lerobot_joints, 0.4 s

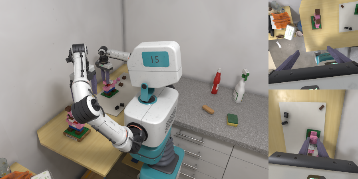R joints 107 38 -97 56 -81 101 -64, 581 -344 137, -1 0 -100, 99 -14 0, 31. L joints 161 30 -118 87 148 -109 51, 331 173 379, 0 0 -100, 0 -100 0, 128. Torso joints 342. Base. Camera -286 838 1004, 39 -74 -55, -89 -46 0
{"right_j1.pos": 106.7, "right_j2.pos": 38.1, "right_j3.pos": -96.5, "right_j4.pos": 56.3, "right_j5.pos": -81.2, "right_j6.pos": 100.7, "right_j7.pos": -63.5, "right_grip.pos": 24, "left_j1.pos": 161.3, "left_j2.pos": 30.5, "left_j3.pos": -117.5, "left_j4.pos": 86.9, "left_j5.pos": 147.8, "left_j6.pos": -108.7, "left_j7.pos": 51.1, "left_grip.pos": 100, "t1.pos": 342.3, "forward.pos": 0.0, "left.pos": 0.0, "turn_left.pos": 0.0}

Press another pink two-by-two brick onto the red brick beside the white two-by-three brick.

{"right_j1.pos": 106.6, "right_j2.pos": 38.6, "right_j3.pos": -96.6, "right_j4.pos": 56.4, "right_j5.pos": -81.4, "right_j6.pos": 100.6, "right_j7.pos": -63.9, "right_grip.pos": 16, "left_j1.pos": 161.3, "left_j2.pos": 30.5, "left_j3.pos": -117.5, "left_j4.pos": 86.9, "left_j5.pos": 147.8, "left_j6.pos": -108.7, "left_j7.pos": 51.1, "left_grip.pos": 100, "t1.pos": 342.3, "forward.pos": -0.1, "left.pos": 0.0, "turn_left.pos": 0.0}
